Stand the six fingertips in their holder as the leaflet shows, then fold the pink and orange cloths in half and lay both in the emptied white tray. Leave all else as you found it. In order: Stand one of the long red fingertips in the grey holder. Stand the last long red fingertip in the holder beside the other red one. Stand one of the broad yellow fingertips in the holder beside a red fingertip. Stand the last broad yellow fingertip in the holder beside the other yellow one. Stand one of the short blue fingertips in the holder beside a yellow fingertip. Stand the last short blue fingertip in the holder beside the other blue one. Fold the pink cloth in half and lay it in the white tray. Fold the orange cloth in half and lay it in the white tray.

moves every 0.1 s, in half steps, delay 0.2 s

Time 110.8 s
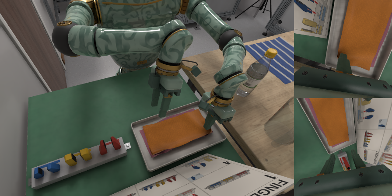C553 R513613322488591461535467412050e448572354 L562644324495597475463521591000e591602404

L520516509
L511514506
L503512503
hold
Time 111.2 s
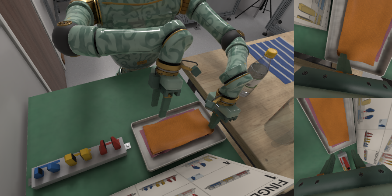C553 R513613322488591461535467412050e448572354 L567647326495597475463521591000e595604407

hold
hold
hold
L499488502
L499472502
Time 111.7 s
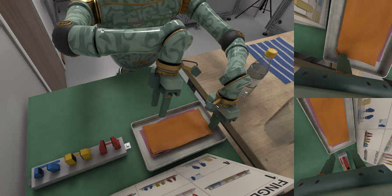C553 R513613322488591461535467412050e448572354 L568649326495597475463521591000e596605408

L499450502
L497434501
L497432503
L493438508
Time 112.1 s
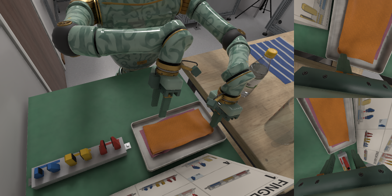C553 R513613322488591461535467412050e448572354 L568643326495597475463521591000e596602407

L482446522
L468452534500500500540
L458452545500500500540
L454450550503500499540
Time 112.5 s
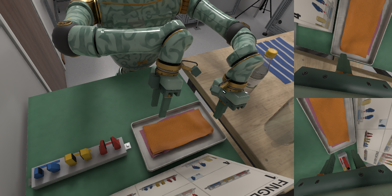C553 R513613322488591461535467412050e448572354 L566629328495597475463521590000e597594407

L457454547502500501516
L465464537
L480478523
L490490511
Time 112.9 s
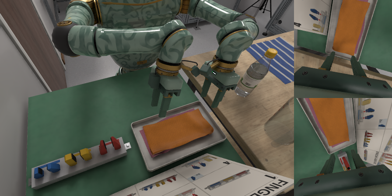C553 R513613322488591461535467412050e448572354 L556619338495597475463522590050e599587409

hold
hold
hold
hold
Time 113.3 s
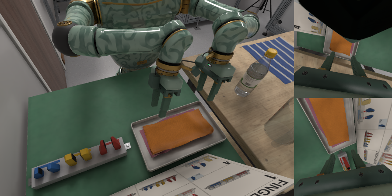C553 R513613322488591461535467412050e448572354 L554616341495597475463521590050e600585409

hold
hold
hold
hold
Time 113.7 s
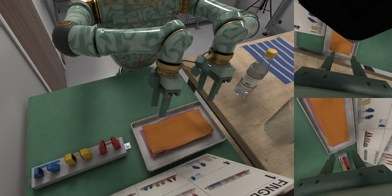C553 R513613322488591461535467412050e448572354 L554616341495597475463521590050e600585409

hold
hold
hold
hold
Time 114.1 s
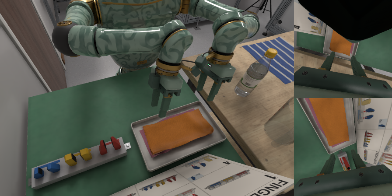C553 R513613322488591461535467412050e448572354 L554616341495597475463521590050e600585409

done
